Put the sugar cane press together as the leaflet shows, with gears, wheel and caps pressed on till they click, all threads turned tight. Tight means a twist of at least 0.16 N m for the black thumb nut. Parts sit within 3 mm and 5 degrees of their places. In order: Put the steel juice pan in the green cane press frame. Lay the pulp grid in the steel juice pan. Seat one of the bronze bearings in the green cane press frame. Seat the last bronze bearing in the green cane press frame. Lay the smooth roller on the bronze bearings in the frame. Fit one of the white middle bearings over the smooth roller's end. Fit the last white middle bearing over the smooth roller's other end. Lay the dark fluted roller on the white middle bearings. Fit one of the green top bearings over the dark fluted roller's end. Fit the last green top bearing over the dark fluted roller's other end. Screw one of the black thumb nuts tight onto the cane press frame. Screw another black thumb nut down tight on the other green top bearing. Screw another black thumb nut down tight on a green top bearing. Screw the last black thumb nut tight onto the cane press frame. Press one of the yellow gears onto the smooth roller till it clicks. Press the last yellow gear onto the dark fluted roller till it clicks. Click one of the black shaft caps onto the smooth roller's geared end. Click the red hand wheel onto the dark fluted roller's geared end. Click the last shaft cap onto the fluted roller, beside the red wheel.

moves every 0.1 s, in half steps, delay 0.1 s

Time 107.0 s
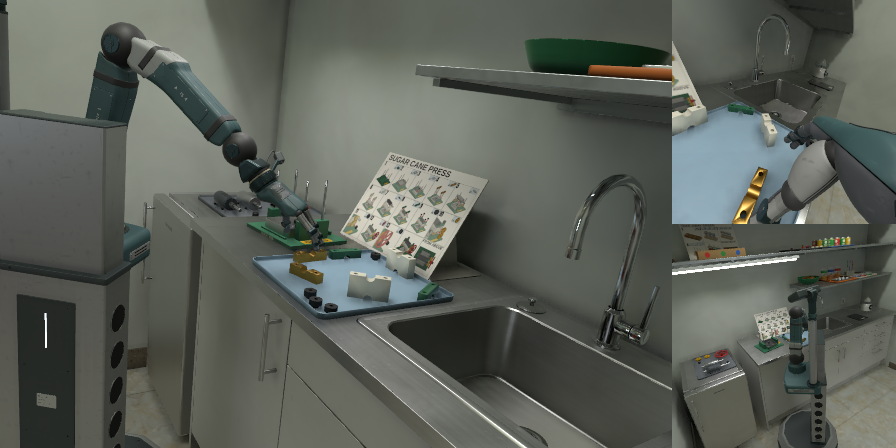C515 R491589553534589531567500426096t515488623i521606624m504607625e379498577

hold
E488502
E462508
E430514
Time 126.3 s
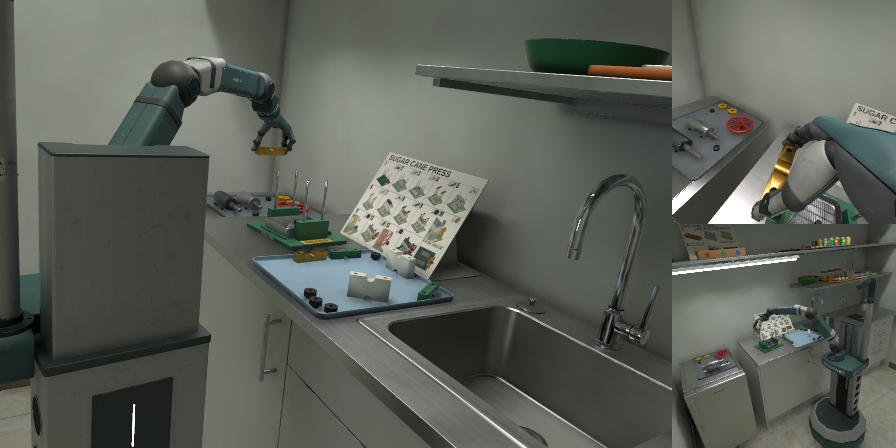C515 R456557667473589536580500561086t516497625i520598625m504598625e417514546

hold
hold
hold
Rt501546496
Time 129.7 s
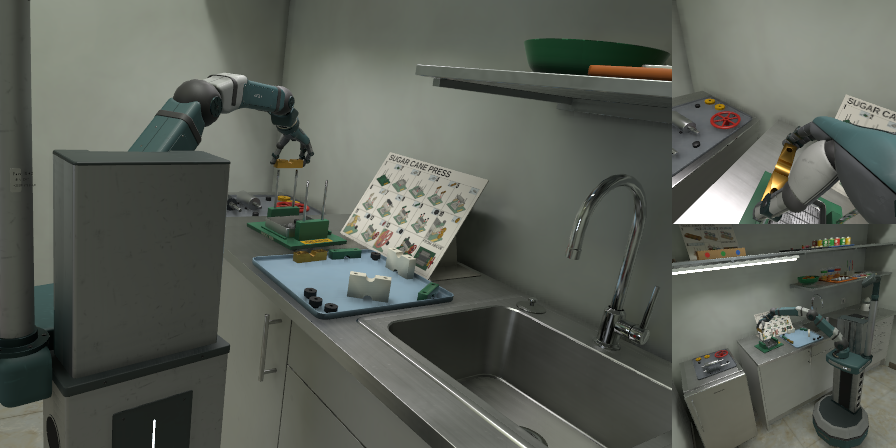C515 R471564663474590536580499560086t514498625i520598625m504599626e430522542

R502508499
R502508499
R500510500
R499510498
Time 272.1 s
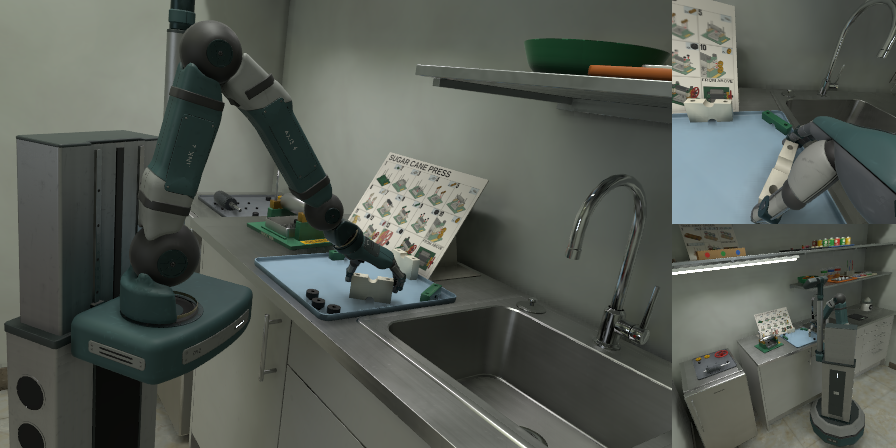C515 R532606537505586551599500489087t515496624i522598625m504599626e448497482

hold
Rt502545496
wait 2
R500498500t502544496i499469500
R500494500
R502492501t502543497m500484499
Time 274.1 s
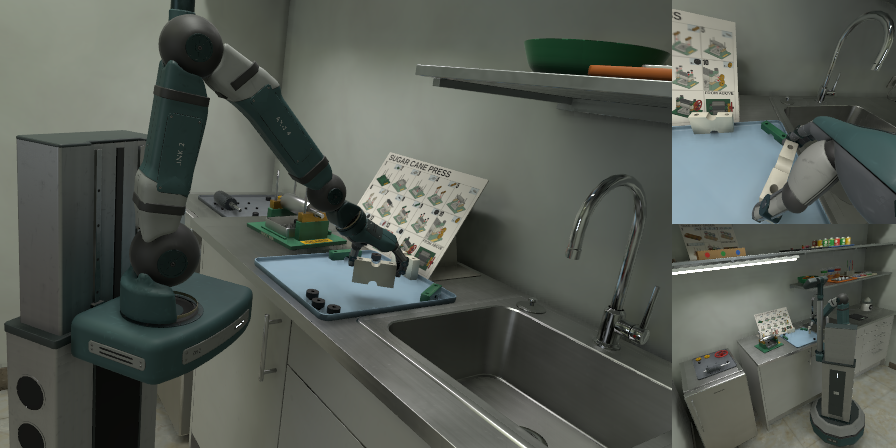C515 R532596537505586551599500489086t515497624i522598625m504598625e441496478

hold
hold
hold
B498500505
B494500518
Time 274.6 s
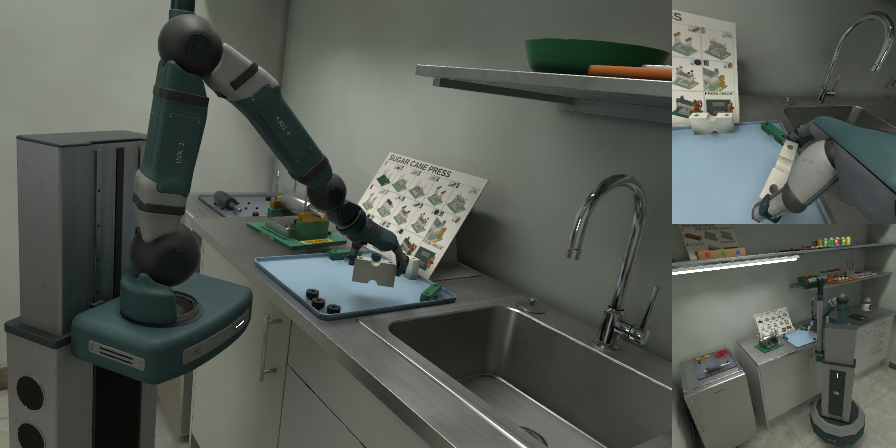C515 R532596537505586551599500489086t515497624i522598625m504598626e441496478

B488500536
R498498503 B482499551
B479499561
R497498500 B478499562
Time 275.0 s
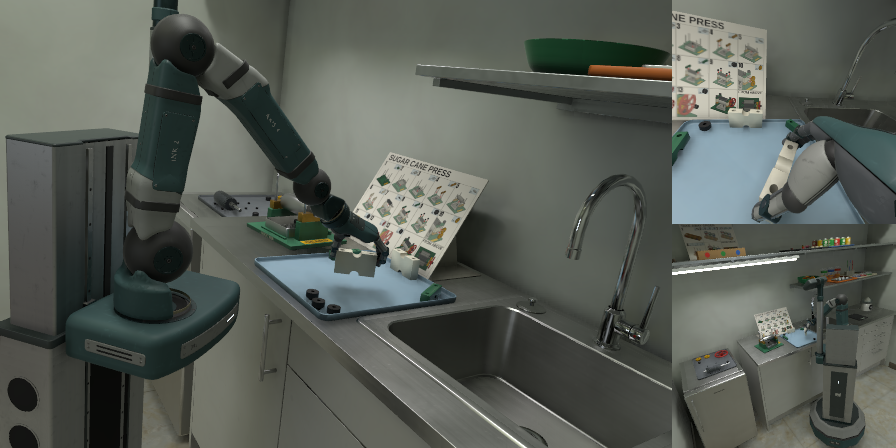C515 R519596552499586552600500501086t515497624i522598625m504598626e437496482

B480499557
B484499545
R501500499 B490500528
R502500499500500500500
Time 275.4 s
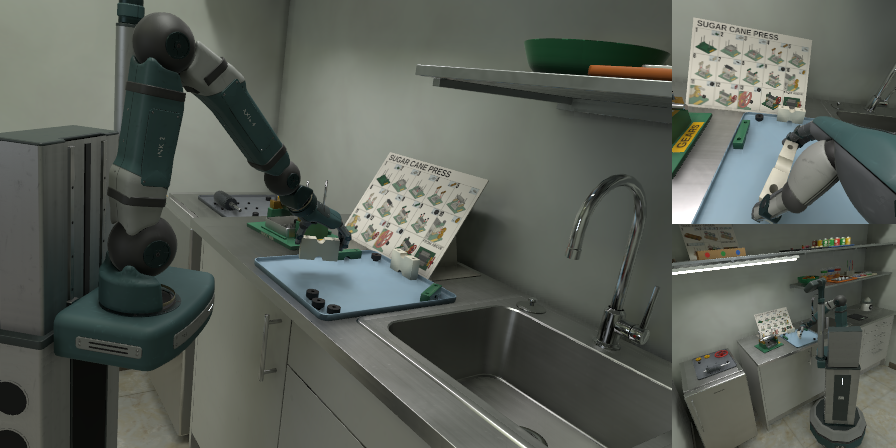C515 R500596569491586551599500516086t516497624i522598625m504598626e428496486

R503500497
hold
hold
hold
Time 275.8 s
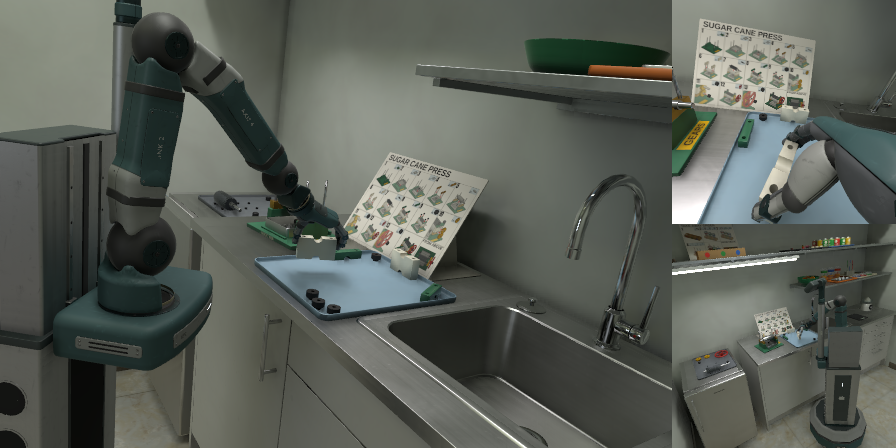C515 R499596569491586551599500517086t516497624i522598625m504598626e427496487

R500500500
hold
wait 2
B500500508
B500500523
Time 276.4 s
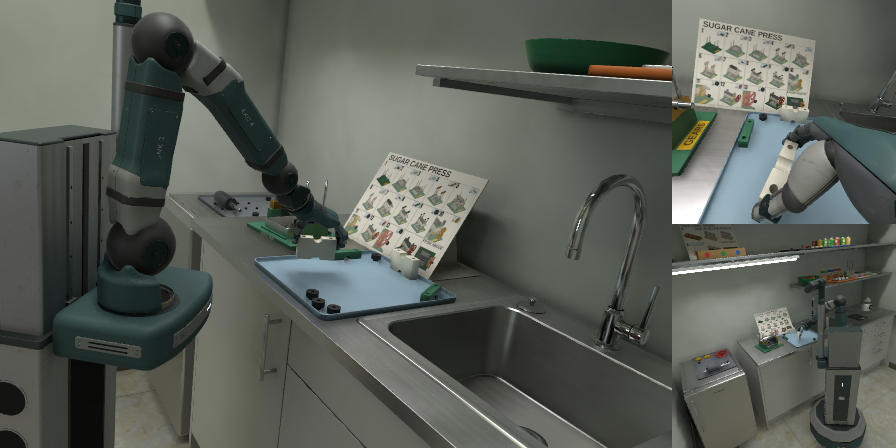C515 R499596569491586551599500517086t516497624i522598625m504598626e427496487

B500500542
R498500501 B500500555
B500500561
B500500560
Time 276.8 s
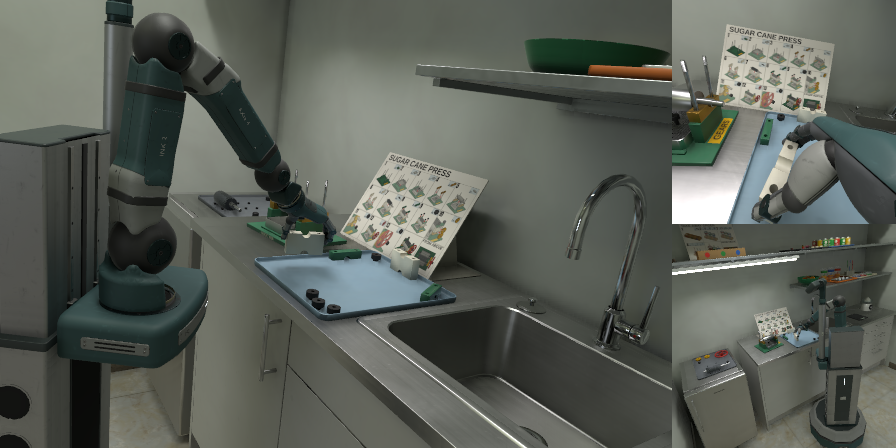C515 R490596578486586550596500527086t516497624i522598625m504598626e427496489

R500498500 B500500552
B500500537
B500500518
R501498497
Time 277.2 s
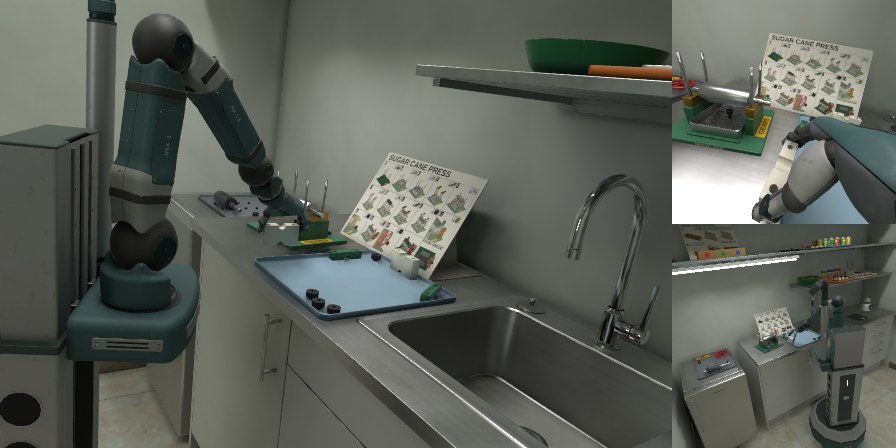C515 R474596590478586547591500542086t516497624i522598625m504598626e426496492

hold
hold
R500500500
hold
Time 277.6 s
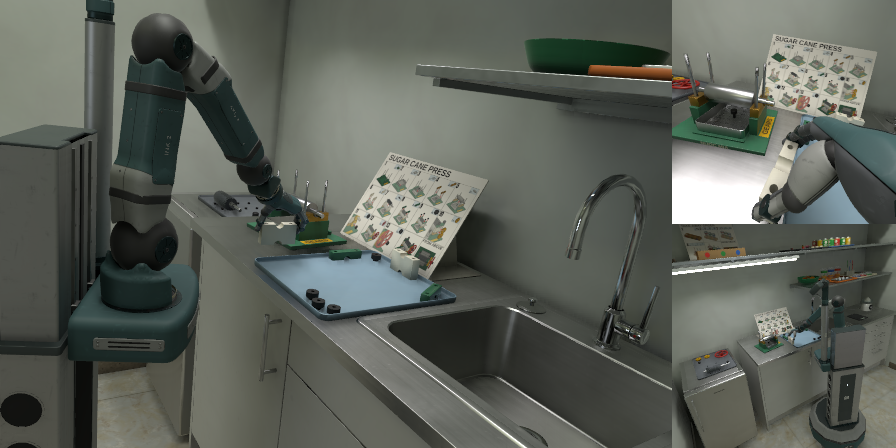C515 R474596590478586547591500542086t516497624i522598625m504598626e426496492

hold
R496478515500496500500
R491454535500494500500
R488436547500492500500
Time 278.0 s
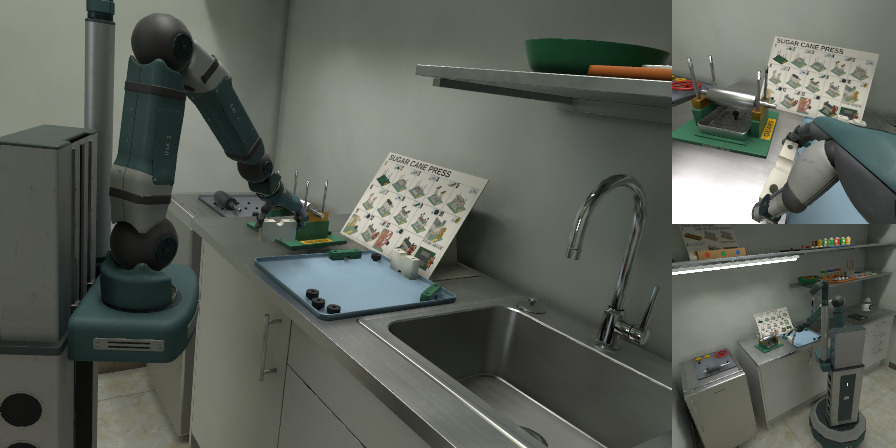C515 R473593592478586546590500544086t516497624i522598625m504598626e426496492

R483426556500490500500
R480422562500488500500
R478420563500488500500
R478422563500488500500
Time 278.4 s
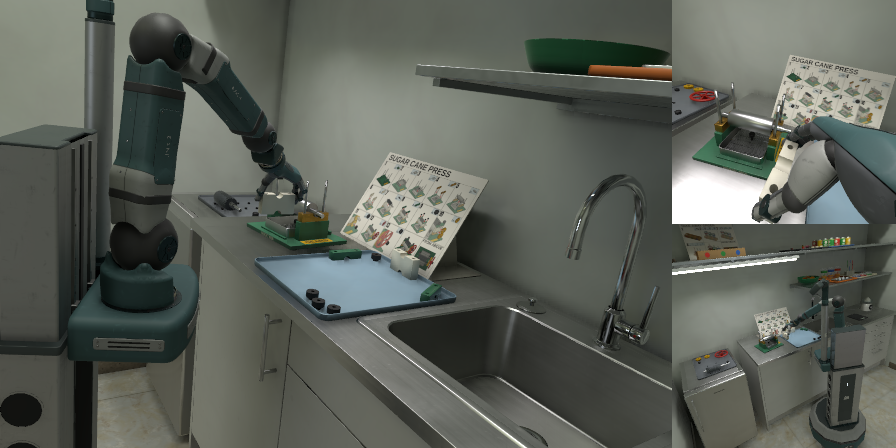C515 R470578604474586544586500550086t516497624i522598625m504598626e425496491

R476422564500490500500
R478428569502490499500
R482436576502490499500
R489448586500492500500
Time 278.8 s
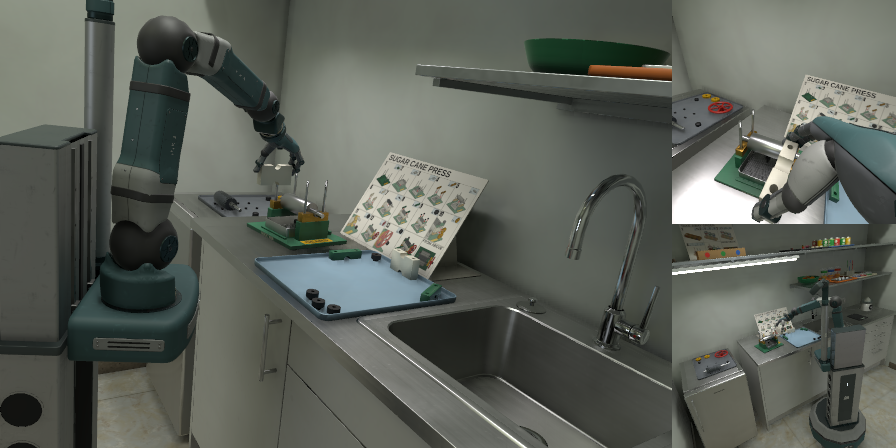C515 R466562618471586542582500557086t516497624i522598625m504598626e427497496

R494462595500492500500
R504480597
R511492598502496499500
R519502595
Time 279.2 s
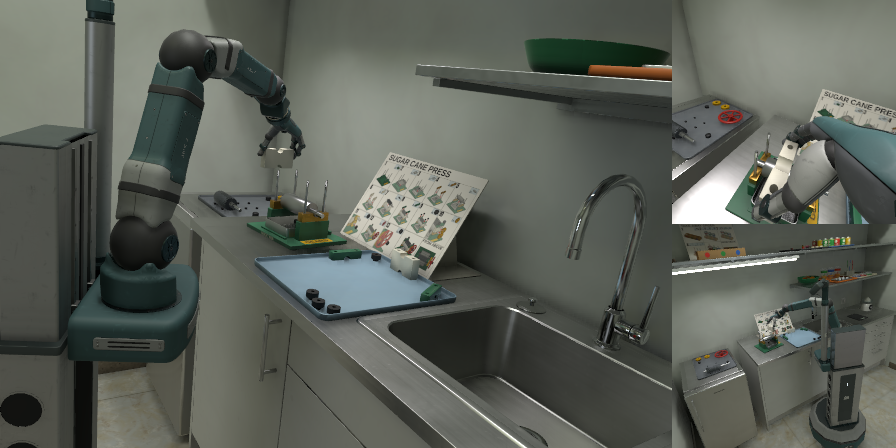C515 R465555638469587540579500561086t516497624i522598625m504598626e432500512

R522510589
R521512576
R517510562
R513508549
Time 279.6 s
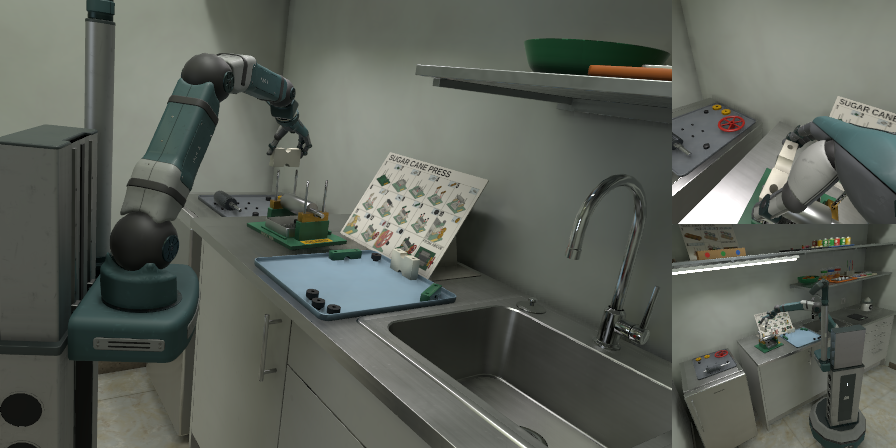C515 R470557656469587539579500562086t516497624i522598625m504598626e437509529

R511506534502500499500
R506502517
hold
hold
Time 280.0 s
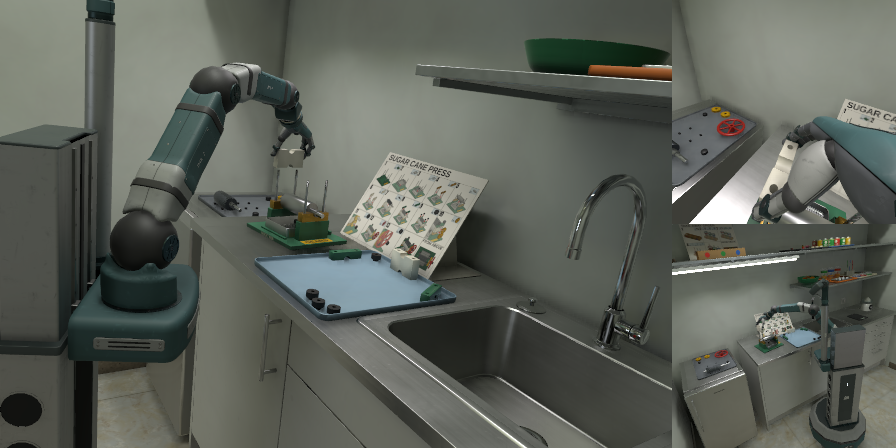C515 R471558663469586540579500562086t516497624i522598625m504598626e439515537

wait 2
R502500499
R502504499
R500508500
R500510500
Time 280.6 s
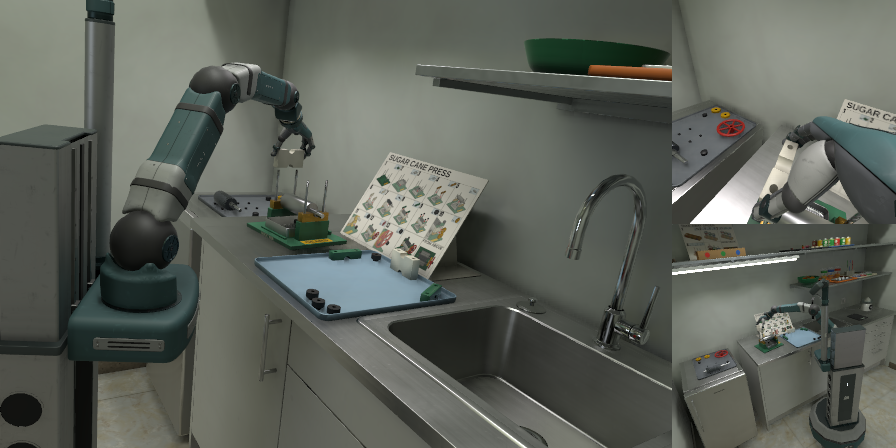C515 R471558662469586540579500562086t516497624i522598625m504598626e439514537

R500510500
R502510499
R502510499
R500510500
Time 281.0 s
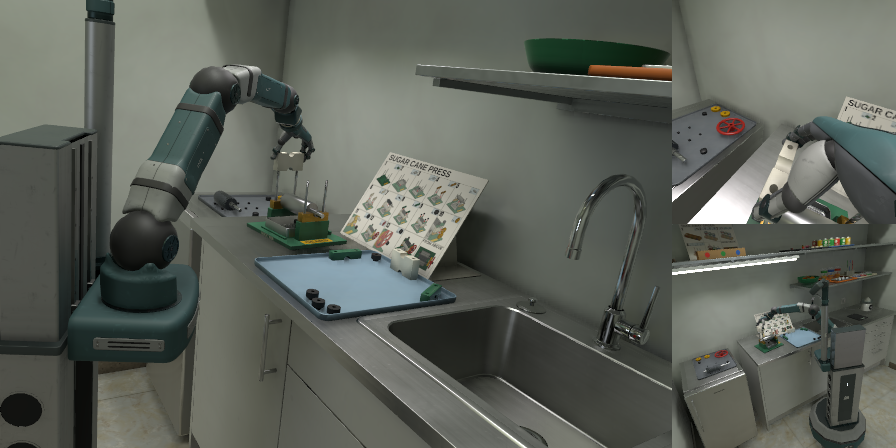C515 R472561663469586540579500562086t516497624i522598625m504598626e439515537

R499510498
R499510498
R499510498
R500510500
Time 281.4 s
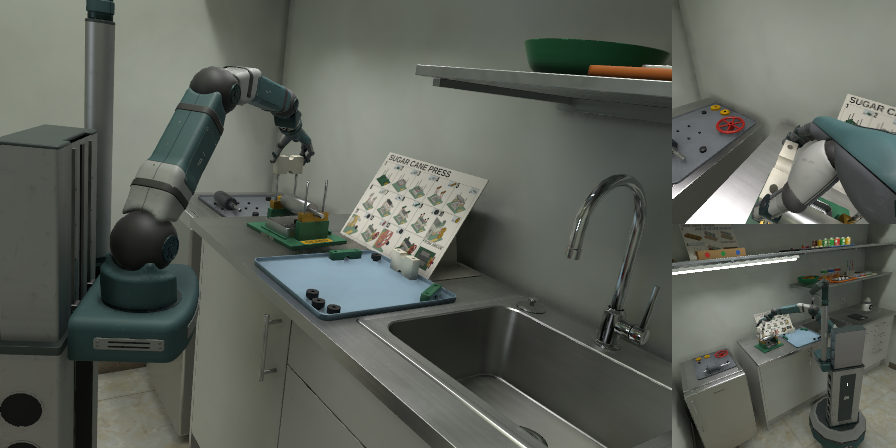C515 R471563663469586540579500562086t516497624i522598625m504598626e440515537

R500510500
R500510500
R500512500
R501510497
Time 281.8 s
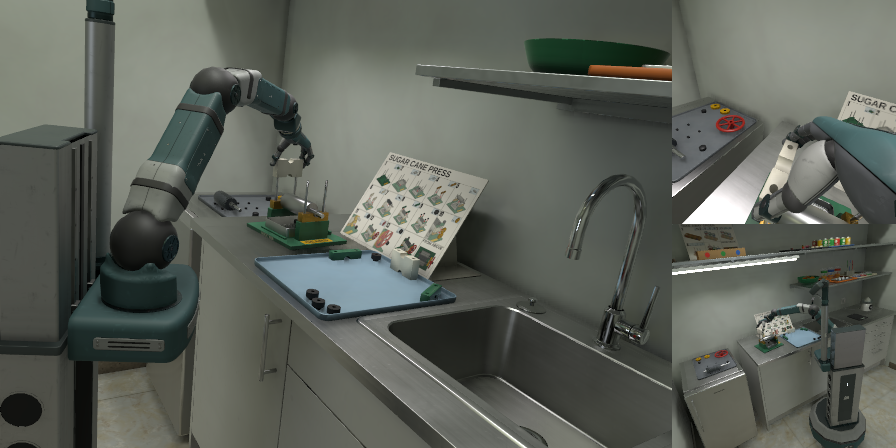C515 R471566663469586540579499562086t516497624i522598625m504598626e440515537

R501506497
hold
hold
R500518500
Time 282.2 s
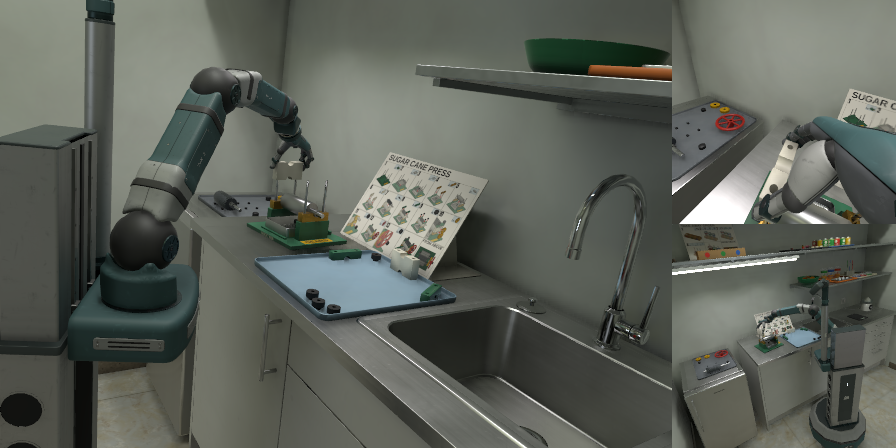C515 R472567662469586540579500562086t516497624i522598625m504598626e440515537

R500538500
R500548500
R502548499
R501544497
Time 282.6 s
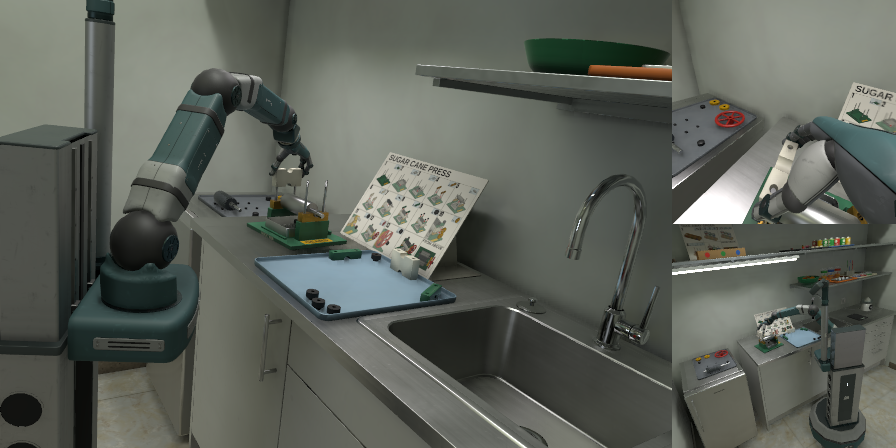C515 R472574663469586540579500562086t516497624i522598625m504598626e440516538

R501538497
R500530500
R502520499
R501510497
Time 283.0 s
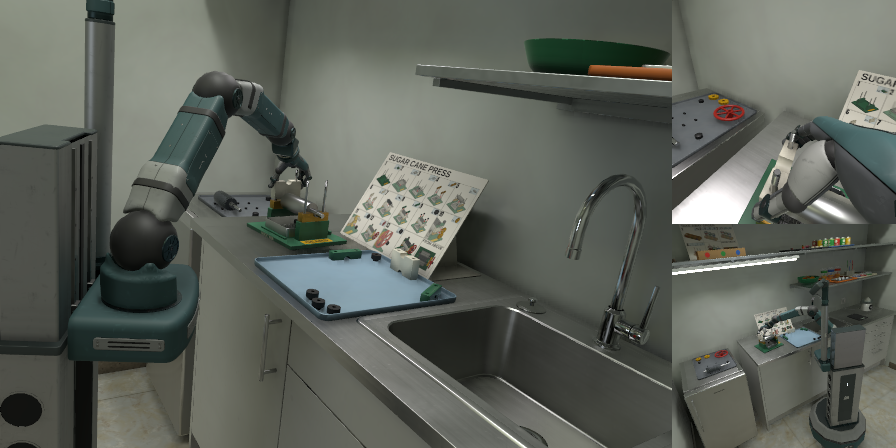C515 R472582663469586540579499562086t516497624i522598625m504598626e440517540

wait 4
R500502500t501520502i499486502m500493500
Rt499500500i500500501m500499500
Rt500498500i500502500m500502500
Rt500496500i500503500m500504500
Rt500492499i500506499m500507500
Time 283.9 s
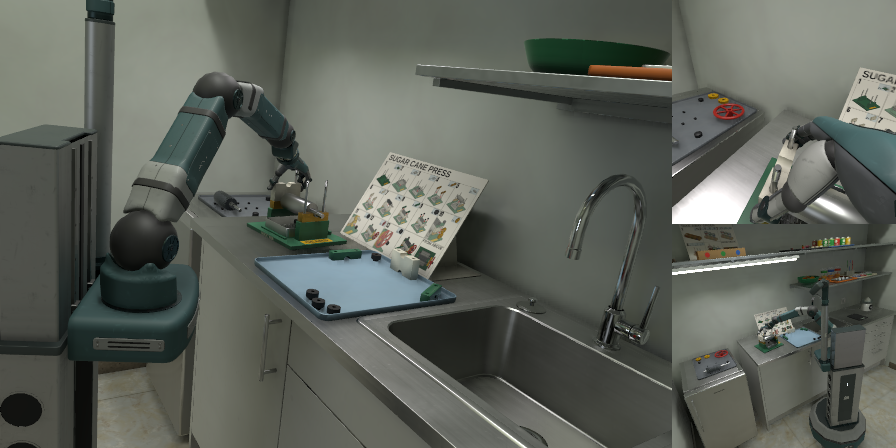C515 R472583662469586540579499562092t516494624i522601625m504600626e440517540

Rt499493498i500506498
Rt499495498i499504499
R500500500502500499500t499498499i499501500
R508492490502502499500t499500500i499499501
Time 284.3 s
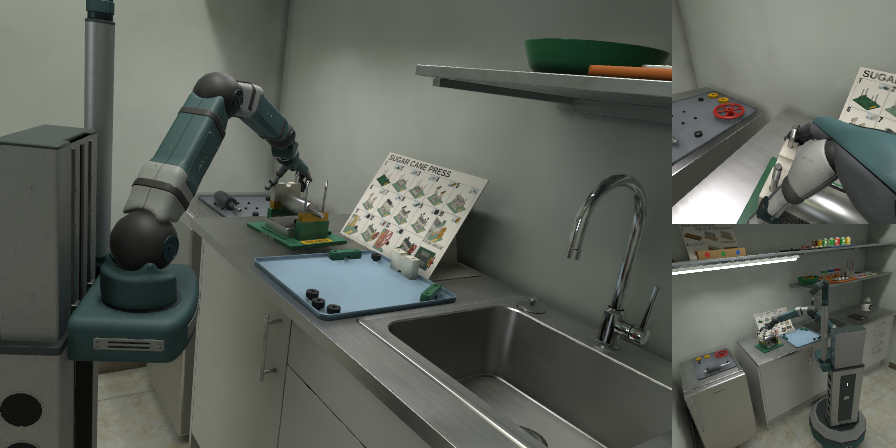C515 R472584662469586540579499562096t516485622i522608623m504606626e441517540

R522478470500504500500t499501501
R518470448500506500500t500502501
R497472429t500502501
R469480422500500500500
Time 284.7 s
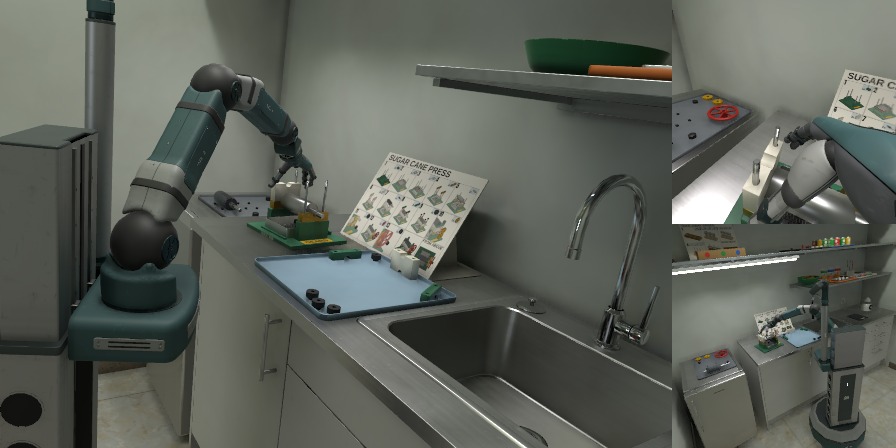C515 R474580655470586542580499559096t515486623i521606624m504606626e440513535

R445490422498496501500
R429498427498492501500
R419500433498488501500
R410500442498486501500
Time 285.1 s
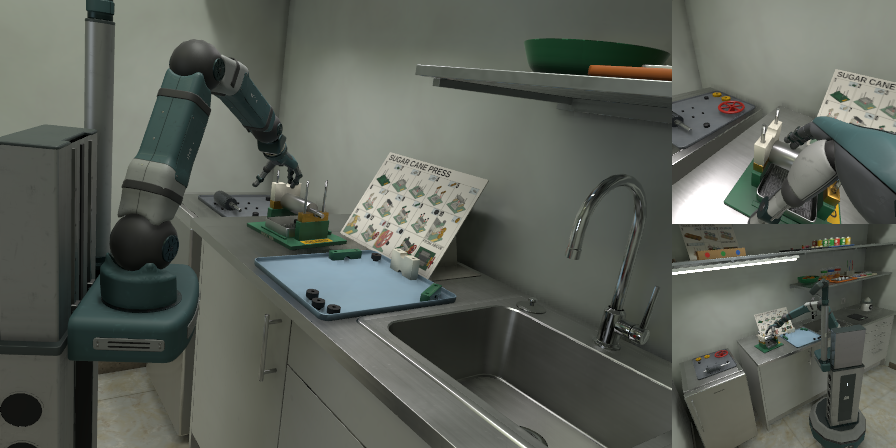C515 R463578638469586541578499562096t515487623i521606624m504606626e434504520

R404500453498484501500
R399500462498482501500
R400500468500482500500
R408500471500482500500
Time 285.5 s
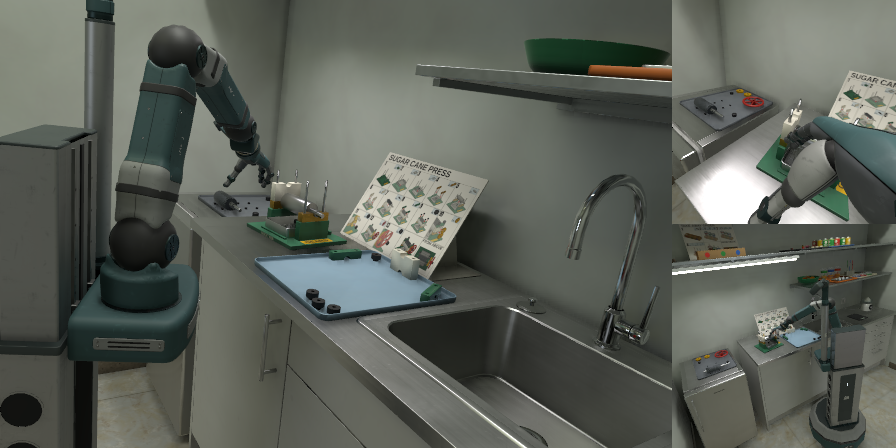C515 R443578628465586537571499571096t515487623i521606624m504606626e428499508

R420500473498484501500
R436500476498488501500
R452500482498492501500
R469500490500494500500
